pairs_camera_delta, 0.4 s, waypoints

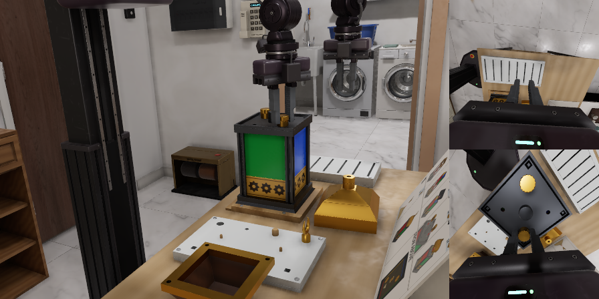R 122 -69 844, 6 96 29, 90 -18 39, 23. L 319 -166 1052, 6 95 30, 88 9 -47, 18. Base. Camera 376, -6 -95 -29

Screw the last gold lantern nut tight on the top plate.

R: position x=+0 y=+1 z=+0 rotation rx=+1.7 ry=+26.4 rz=+8.2 grip=-23 | L: position x=+0 y=+0 z=+0 rotation rx=+0.1 ry=+0.0 rz=+0.0
